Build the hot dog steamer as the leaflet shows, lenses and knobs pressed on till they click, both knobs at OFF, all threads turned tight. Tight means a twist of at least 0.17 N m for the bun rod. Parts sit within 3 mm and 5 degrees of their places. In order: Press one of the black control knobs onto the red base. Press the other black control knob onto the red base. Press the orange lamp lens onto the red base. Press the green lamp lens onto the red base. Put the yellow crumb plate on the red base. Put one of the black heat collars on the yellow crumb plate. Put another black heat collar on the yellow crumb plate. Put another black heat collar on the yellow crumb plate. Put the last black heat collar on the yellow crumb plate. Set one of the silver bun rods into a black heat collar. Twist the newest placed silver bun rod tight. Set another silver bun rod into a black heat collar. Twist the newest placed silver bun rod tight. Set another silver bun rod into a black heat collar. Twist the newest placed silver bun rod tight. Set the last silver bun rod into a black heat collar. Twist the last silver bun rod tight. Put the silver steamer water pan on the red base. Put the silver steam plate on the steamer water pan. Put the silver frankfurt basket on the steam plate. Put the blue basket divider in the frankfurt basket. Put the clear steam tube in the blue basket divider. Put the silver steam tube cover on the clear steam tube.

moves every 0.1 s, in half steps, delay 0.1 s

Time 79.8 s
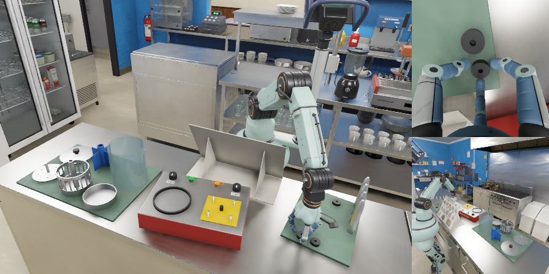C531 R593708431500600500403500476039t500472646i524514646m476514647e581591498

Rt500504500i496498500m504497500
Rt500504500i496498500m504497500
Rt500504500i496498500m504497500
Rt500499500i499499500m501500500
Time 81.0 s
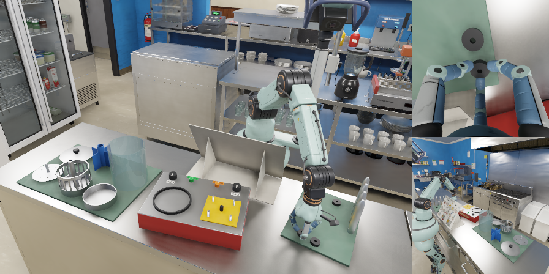C531 R592705431500600500403500477027t500478646i518511646m482511646e581589499

R431462506500504500500
R411458507500506500500
R401456507500506500500
R401458507502506501500
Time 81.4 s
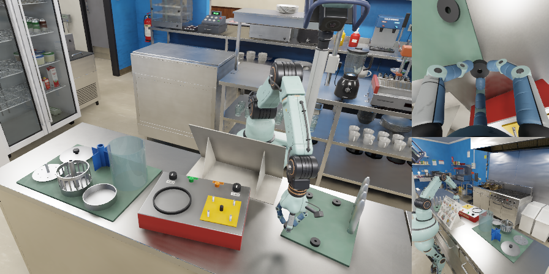C531 R576696433500600500402500480027t500478646i518511646m482511646e574584504

R397456505502506501500
R397458505500506500500
R396458507500506500500
R398460508502506501500i486491493m514490492
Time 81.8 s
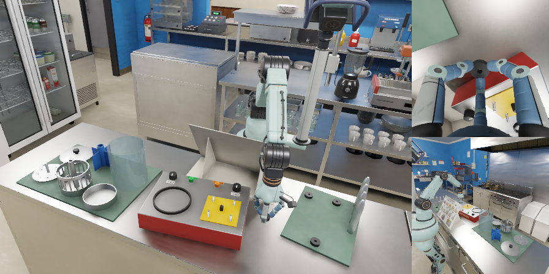C531 R554687434501600500401500484027t500478646i518511646m482511646e564580508

R399460506502506501500
R397460505500506500500
R397464505499506502500
R395466505501506503500
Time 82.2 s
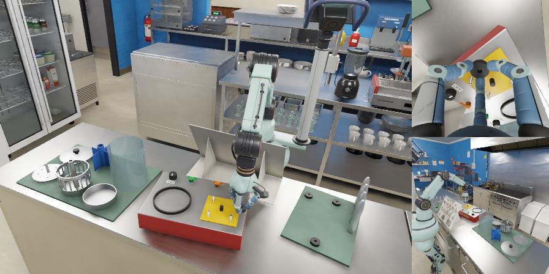C531 R532678435501600500401501489027t500478646i518510646m482510646e555579511

R400470504502506501500
R408474503500506500500
R430480503
R453486502
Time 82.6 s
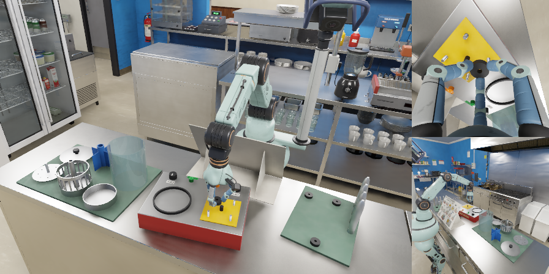C531 R511672436501600500400501493027t500478646i518510646m482510646e546582511

R477494501
R493498500
hold
hold
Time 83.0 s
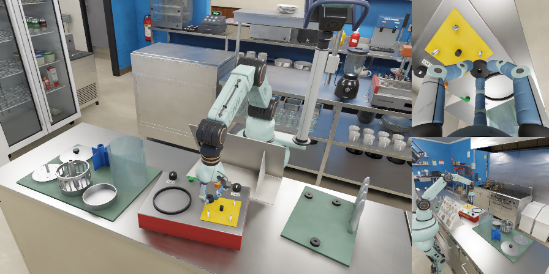C531 R507671436500600500400500493027t500478646i518510646m482510646e543583511

R500514500500502500500
R500528500
R498540499
R498546499501500498500t500512495i487491493m513490493
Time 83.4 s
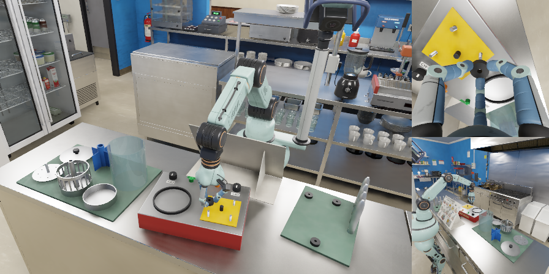C531 R506675436500600500400500494027t500478646i518510646m482510646e543584511

R500542500
R500532500
R500518500
R500514500
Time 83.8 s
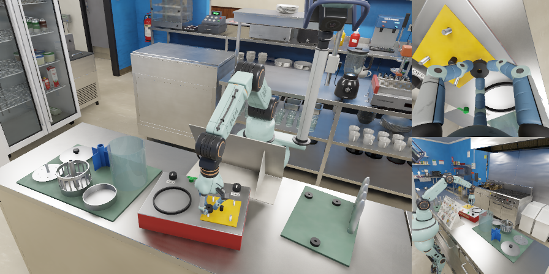C531 R506683436501600501400501494027t500478646i518510646m482510646e541587508

hold
hold
hold
R500512500
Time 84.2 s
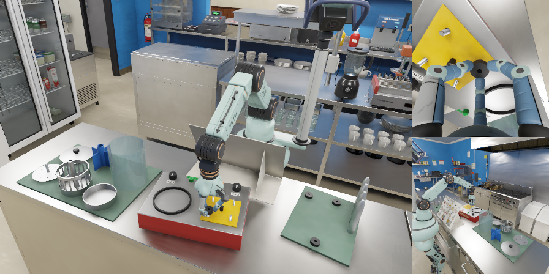C531 R506684436501600501400501494027t500478646i518510646m482510646e541587508

R500522500
R500524500
R500520500
R500512500
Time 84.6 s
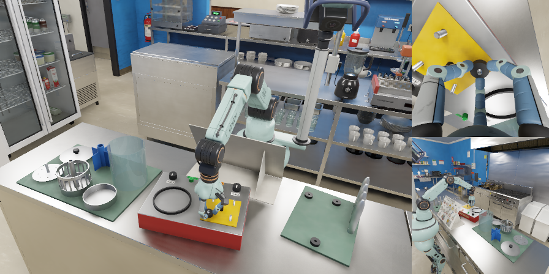C531 R506688436501600501400501494027t500478646i518510646m482510646e541589507

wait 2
Rt500506498i493495497m507495497
R500500500t500499500i499500500m501500500
Rt500498500i502501500m498501500
Rt500496500i503502500m497502500
Rt500492500i507504500m492505500
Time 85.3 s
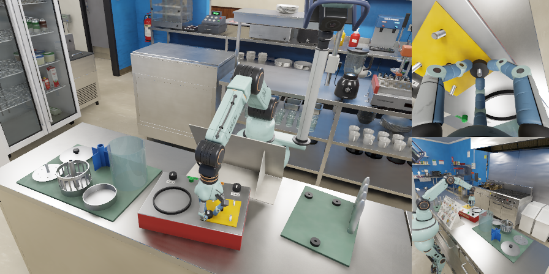C531 R506689436501600501400501494030t500476646i520511646m480511646e540589507

Ri507504500
Rt500496500
hold
hold
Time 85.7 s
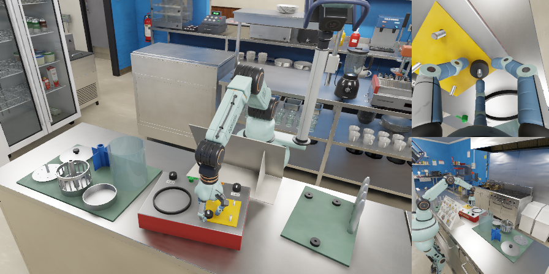C531 R506689436501600501400501494046t500468646i526515646m473515646e540589507

hold
R500492500
R500480500
R507470500500498500500
R524470500500496500500
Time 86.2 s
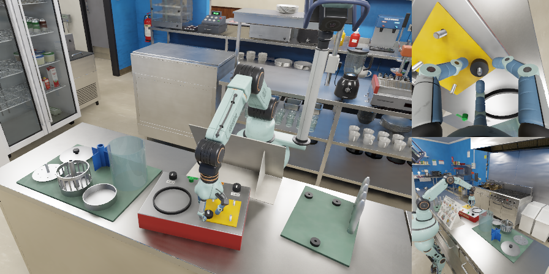C531 R506687436501600501400501494047t500468646i527515646m472516646e541589507

R550472498500492500500
R577476494500490500500
R593484488500492500500
R603494484500494500500
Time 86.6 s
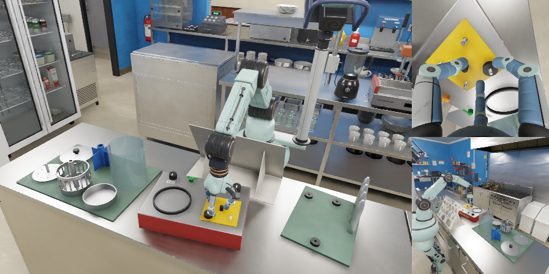C531 R516681435501600500401501489047t500468646i527515646m472516646e546584509

R607508481
R607516481500502500500
R602522485
R606526487500502500500
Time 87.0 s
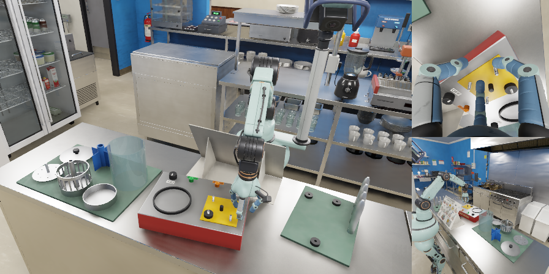C531 R539682432500600500401500487047t500468646i527515646m472516646e556581508

R603526488498504499500
R603526488
R603526488500504500500
R604528489
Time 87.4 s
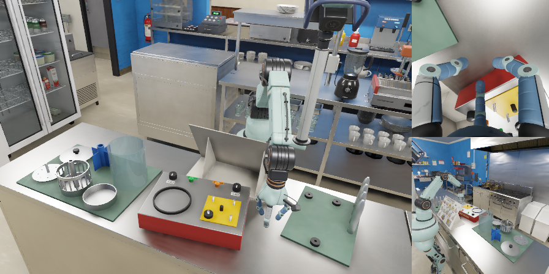C531 R562687429500600500401500489047t500468646i527515646m472516646e566582505

R601528487500502500500
R601528487498504499500
R600526488
R594524489501502498500
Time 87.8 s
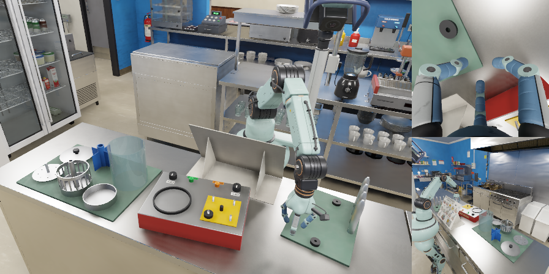C531 R585694426499600500400499492047t500468646i527515646m472516646e577587501

R581522492501502498500
R558516493
R531508497498502499500
hold
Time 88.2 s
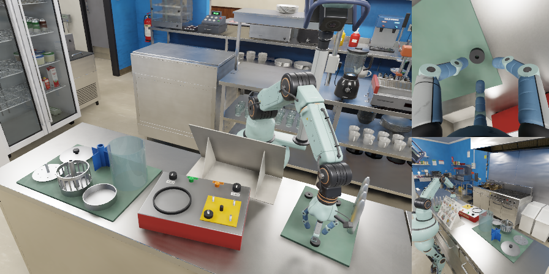C531 R602698425500600501400500493047t500468646i527515646m472516646e585592498

hold
hold
R500500500
R500502500
R500510500
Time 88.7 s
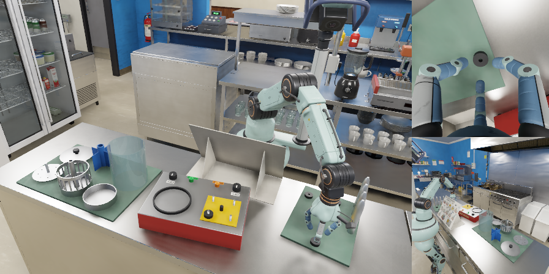C531 R603699425500600500400500494047t500468646i527515646m472516646e586592498

R500522500
R500534500
R500540500
R498536499
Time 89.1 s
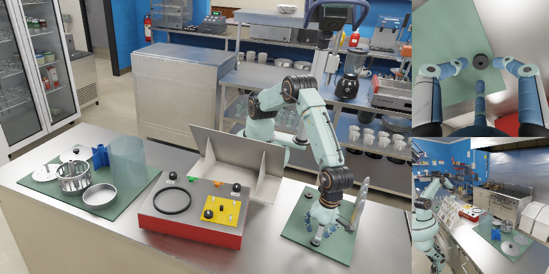C531 R603703425500600500400500494047t500468646i527515646m472516646e586594497

R500526500
R500514500
hold
hold
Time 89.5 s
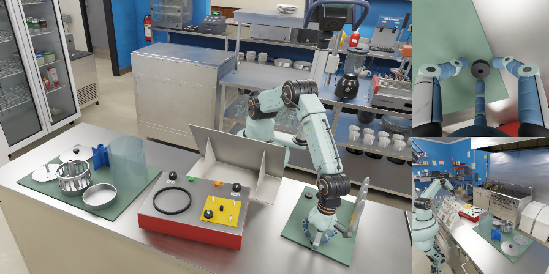C531 R603709425500600500400500494047t500468646i527515646m472516646e587597495

hold
Rt500504500i497498500m504498500
hold
Rt500504500i497498500m504498500
Rt500504500i497499500m504498500
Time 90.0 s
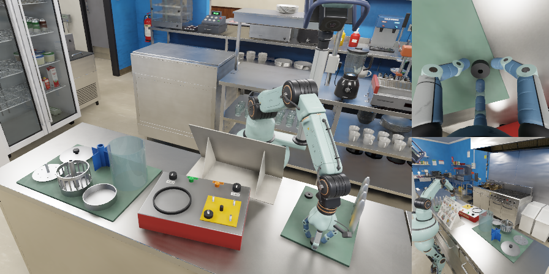C531 R603709425500600500400500494041t500472646i525514646m475514646e586597495

Rt500504500i497499500m504498500
Rt500504500i497499500m504498500
Rt500504500i497498500m504498500
Rt500504500i497498500m504498500
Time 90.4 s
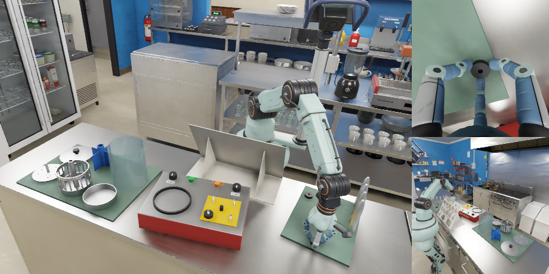C531 R603709425500600500400500494032t500477646i522513646m480512647e586597495

Rt500499500m500499500
Rt500502499i497498499m504497498
Rt500508497i491495496m510494495
Rt500513495i486492493m516491492
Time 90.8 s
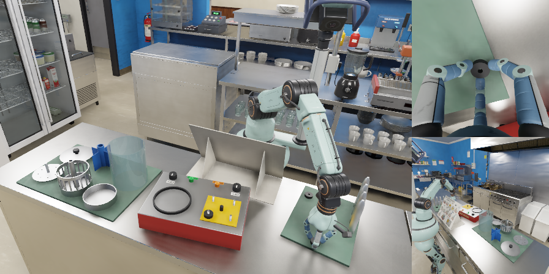C531 R603709425500600500400500494029t500477646i520512646m481511646e586597495

R500492500t500513495i485492493m516491492
R500480500i486492493m515491492
R491470503
R474470509
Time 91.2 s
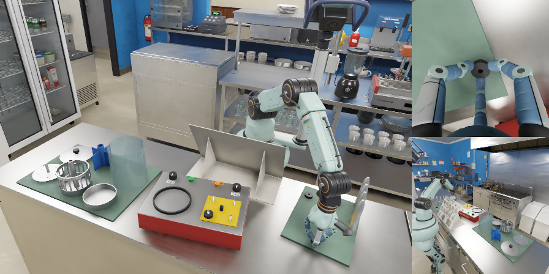C531 R603706425500600500400500494027t500479646i519511646m482511646e586596496

R450468517
R425466524
R411462531
R403462533
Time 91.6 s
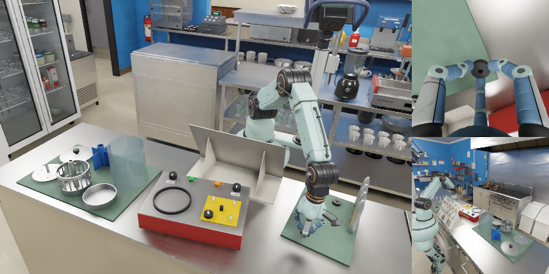C531 R591699429500600500400500494027t500479646i519511645m483511646e581589500

R403462533m514490492
R403464533
R401462534
R403464535
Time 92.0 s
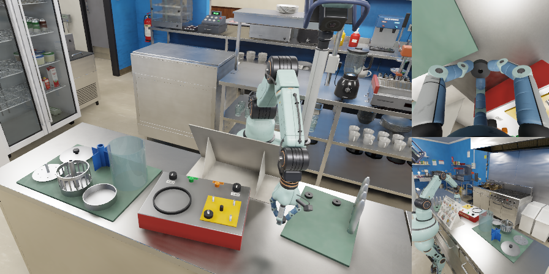C531 R569691436500600500400500494027t500479646i519511645m482511646e570580507

R404464534
R405464532
R405464532
R403466533
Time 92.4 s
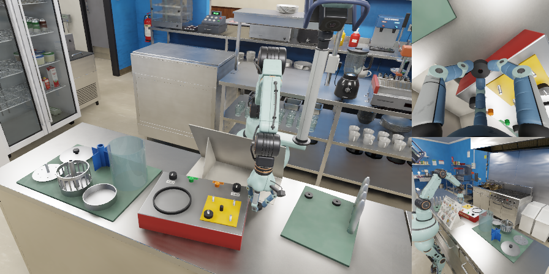C531 R548683443501600500400501494027t500479646i519511645m482511646e562574515

R403468533
R405470532
R404470534
R408474532t500512494i487491493m513490493
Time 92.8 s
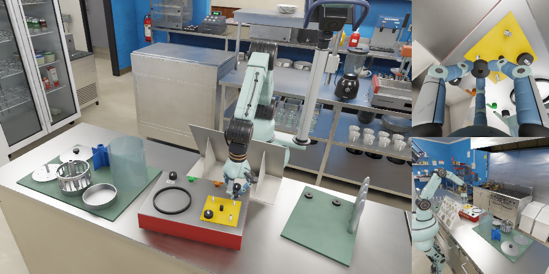C531 R527676450501600500400501494027t500479646i519511645m482511646e554571521

R424480526
R447486517
R469490510
R488496504
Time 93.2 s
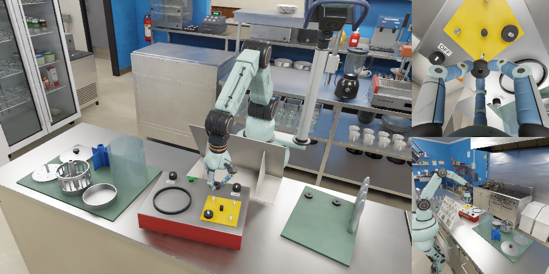C531 R512671455500600500400500494027t500478646i519511645m482510646e548570525

hold
hold
R501514498
R500528500
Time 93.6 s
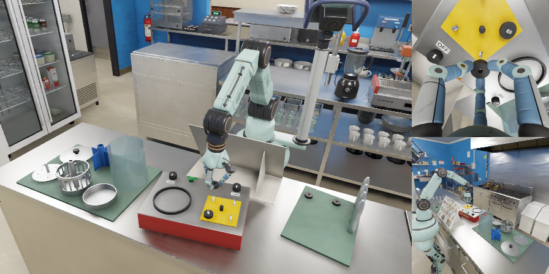C531 R512671456500600500400500494027t500478646i519511645m482510646e548570525

R500540500
R500546500
R500538500
R500528500
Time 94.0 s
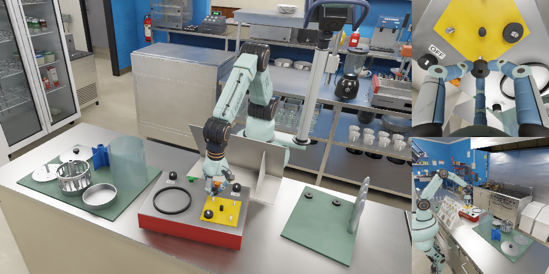C531 R512680456500600500400500494027t500478646i519511645m482510646e547572522

R500518500
R500512500
R500506500
hold
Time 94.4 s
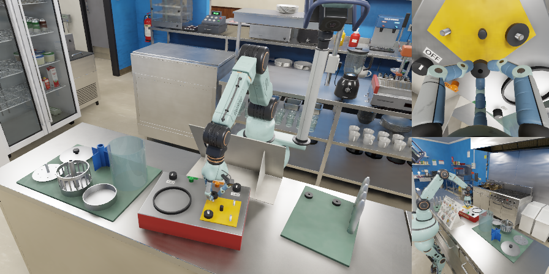C531 R512684456500600500400500494027t500478646i519511645m482510646e546574521

hold
R500512500
R500522500
R500524500
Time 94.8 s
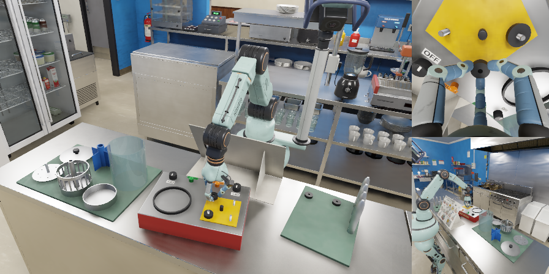C531 R512686456500600500400500494027t500478646i519511645m482510646e545574520

R500520500
R500510500
hold
hold
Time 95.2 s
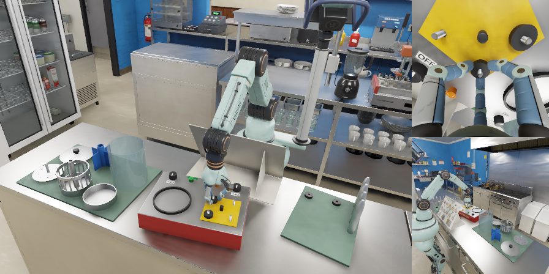C531 R512689456500600500400500494027t500478646i519511645m482510646e545576519

Rt500507497i494495497m507495497
Rt500501500i499500500m501500500
Rt500498500i502501500m498501500
Rt500496500i503502500m497502500
Rt500492500i507504500m492504500
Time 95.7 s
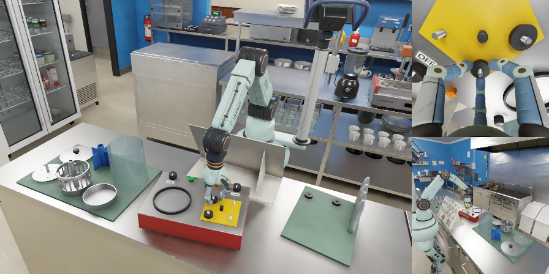C531 R512689456500600500400500494031t500476646i521512646m481512646e545576519

Rt500492500m492504500
Rt500495500
Ri502501501
hold
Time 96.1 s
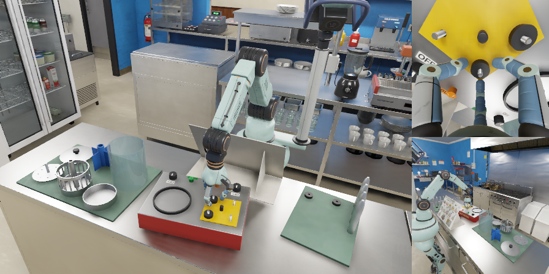C531 R512689456500600500400500494047t500468646i527516646m473516646e545576519

hold
R500492500
R500478500
R509470501
R527470504500502500500
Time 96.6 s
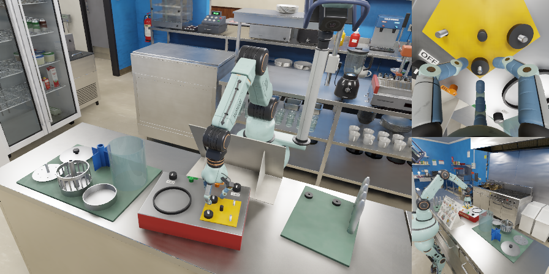C531 R512686455500600500400500494048t500468646i528516647m472516646e545575519

R554472503500506500500
R581472505500510500500
R599478507500512500500
R610484510500512500500
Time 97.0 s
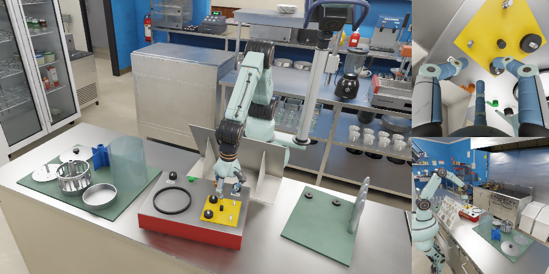C531 R525680457500600500400500499048t500468646i528516647m472516646e551570524

R610492512501514498500
R609498514501514498500
R610504512501514498500
R610510512501514498500
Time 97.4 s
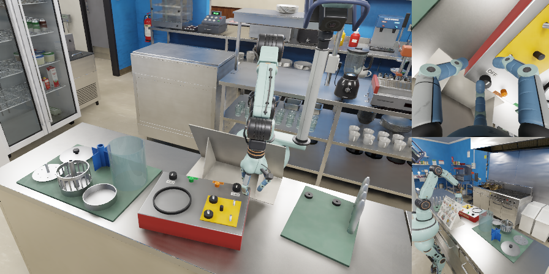C531 R549678459499600500400499509048t500468646i528516647m472516646e562565528

R612512514501514498500
R611514515498514499500
R607516520498514499500
R606520526501512498500
